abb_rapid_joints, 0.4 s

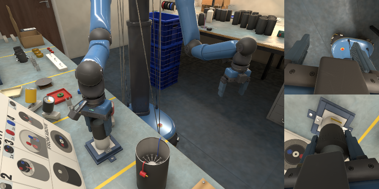R joints 2 48 48 0 -96 -158, 696 -236 102, 0 0 -100, 41 91 0, 57. L joints 19 21 94 0 -115 -19, 524 364 94, 0 0 -100, 0 -100 0, 94. Torso joints 658. Base. Camera 1173 -142 560, -82 10 -56, 13 99 -1
T_ROB_R: MoveAbsJ [1.9,48.3,47.9,-0.1,-95.9,-157.9], vmax, fine, tool0;
T_ROB_R: g_MoveTo 57.2;
T_ROB_L: MoveAbsJ [18.6,21.0,94.0,0.0,-115.0,-18.6], vmax, fine, tool0;
T_ROB_L: g_MoveTo 94.0;
Set_torso [657.9];
Set_base [0.0,0.0,0.0];

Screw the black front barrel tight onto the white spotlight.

T_ROB_R: MoveAbsJ [1.8,48.6,47.3,-0.2,-95.7,-122.9], vmax, fine, tool0;
T_ROB_R: g_MoveTo 48.0;
T_ROB_L: MoveAbsJ [18.5,21.0,94.0,0.0,-115.0,-18.5], vmax, fine, tool0;
Set_base [-0.2,0.0,0.0];
